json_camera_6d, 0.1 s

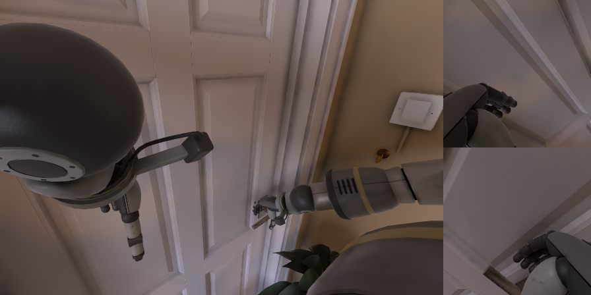R 146 250 645, -6 86 50, -57 -44 70, 57, tips 13 4 104, 18 74 105, 3 74 105, -10 74 103, -23 76 91. L -125 102 249, 0 91 42, 57 35 -74, 81, tips 13 10 103, 18 -89 104, 3 -90 105, -11 -90 102, -24 -88 86. Camera 1440, 0 -91 -42
{"right": {"position": [0.146, 0.250, 0.645], "rotation": [-0.821, 0.246, -0.515, -0.568, -0.440, 0.695], "gripper": 0.057, "thumb": [0.013, 0.004, 0.104], "index": [0.018, 0.074, 0.105], "middle": [0.003, 0.074, 0.105], "ring": [-0.010, 0.074, 0.103], "little": [-0.023, 0.076, 0.091]}, "left": {"position": [-0.125, 0.102, 0.249], "rotation": [0.821, -0.243, 0.517, 0.571, 0.348, -0.744], "gripper": 0.081, "thumb": [0.013, 0.010, 0.103], "index": [0.018, -0.089, 0.104], "middle": [0.003, -0.090, 0.105], "ring": [-0.011, -0.090, 0.102], "little": [-0.024, -0.088, 0.086]}}

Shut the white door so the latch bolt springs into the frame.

{"right": {"position": [0.161, 0.243, 0.618], "rotation": [-0.820, 0.245, -0.517, -0.569, -0.439, 0.695], "gripper": 0.057, "thumb": [0.013, 0.004, 0.105], "index": [0.017, 0.075, 0.105], "middle": [0.003, 0.074, 0.105], "ring": [-0.010, 0.075, 0.103], "little": [-0.023, 0.076, 0.091]}, "left": {"position": [-0.125, 0.102, 0.249], "rotation": [0.821, -0.243, 0.517, 0.571, 0.348, -0.744], "gripper": 0.081, "thumb": [0.013, 0.010, 0.103], "index": [0.018, -0.089, 0.104], "middle": [0.003, -0.090, 0.105], "ring": [-0.011, -0.090, 0.102], "little": [-0.024, -0.088, 0.086]}}
